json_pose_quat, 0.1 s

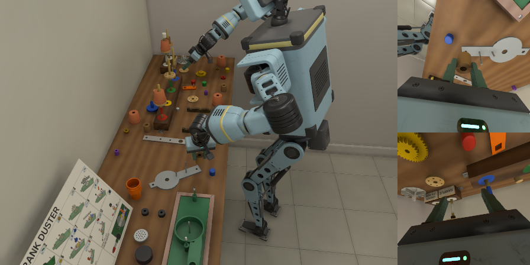R 629 -123 930, 63 17 -76, -27 96 0, 79. L 167 501 938, 17 -19 -97, 75 66 0, 32. Base. Camera -331 1301 1877, 40 -64 -65, -86 -51 -2
{"right": {"position": [0.629, -0.123, 0.930], "rotation": [0.343, -0.127, 0.929, 0.046], "gripper": 0.079}, "left": {"position": [0.167, 0.501, 0.938], "rotation": [0.118, 0.409, 0.903, -0.054], "gripper": 0.032}, "base": [0.000, 0.000, 0.000]}

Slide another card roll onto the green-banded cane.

{"right": {"position": [0.658, -0.163, 0.913], "rotation": [0.321, -0.160, 0.932, 0.057], "gripper": 0.084}, "left": {"position": [0.211, 0.474, 0.957], "rotation": [0.124, 0.361, 0.923, -0.045], "gripper": 0.031}}
